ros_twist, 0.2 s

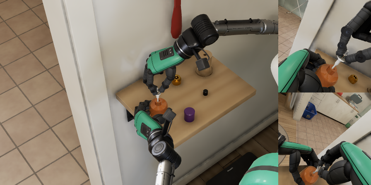R 499 -41 124, 7 10 -99, 75 65 12, 3, tips 15 37 124, 24 57 126, 6 54 125, -10 42 57, -22 41 52. L 503 -40 39, 19 -90 -40, -98 -20 -2, 44, tips 15 -14 124, 21 -72 125, 4 -74 126, -12 -74 122, -27 -88 109. Camera -20 659 1083, 43 -51 -74, -80 -59 -6

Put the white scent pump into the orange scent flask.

right_twist: {linear: {x: 0.001, y: -0.001, z: -0.057}, angular: {x: 0.00, y: 0.00, z: 0.00}}
right_gripper: {position: 0.000}
right_thumb: {thumb_x: 0.000, thumb_y: 0.000, thumb_z: 0.000}
right_index: {index_x: 0.000, index_y: 0.000, index_z: 0.000}
right_middle: {middle_x: 0.000, middle_y: 0.000, middle_z: 0.000}
right_ring: {ring_x: 0.000, ring_y: 0.000, ring_z: 0.000}
right_little: {little_x: 0.000, little_y: 0.000, little_z: 0.000}
left_twist: {linear: {x: 0.000, y: 0.000, z: 0.000}, angular: {x: 0.00, y: 0.00, z: 0.00}}
left_gripper: {position: 0.030}
left_thumb: {thumb_x: 0.000, thumb_y: 0.000, thumb_z: 0.000}
left_index: {index_x: 0.000, index_y: 0.000, index_z: 0.000}
left_middle: {middle_x: 0.000, middle_y: 0.000, middle_z: 0.000}
left_ring: {ring_x: 0.000, ring_y: 0.000, ring_z: 0.000}
left_little: {little_x: 0.000, little_y: 0.000, little_z: 0.000}
